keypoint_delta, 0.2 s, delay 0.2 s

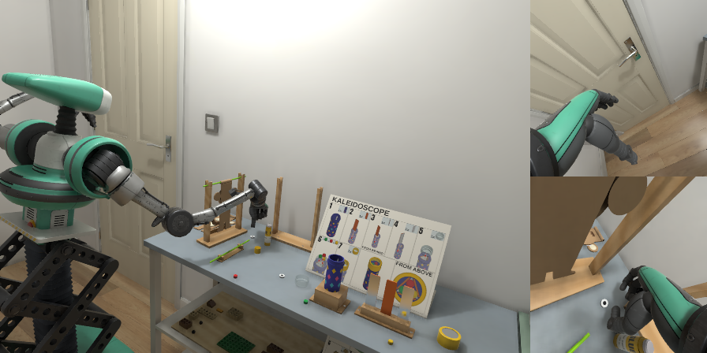R 0 617 1399, 1 100 0, 6 0 100, 20, tips 17 23 107, 17 71 108, 6 44 74, -9 40 66, -21 39 59. L -864 298 1707, 0 100 0, -56 0 -83, 96, tips 15 12 123, 21 -106 124, 4 -106 125, -13 -107 122, -28 -104 102. Base. Camera 677, 2 27 96, 100 -8 0

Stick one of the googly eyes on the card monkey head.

R500552500500499500501499500t500500500i500500500m500500500r500500500l501500500 L500500500 B500500500
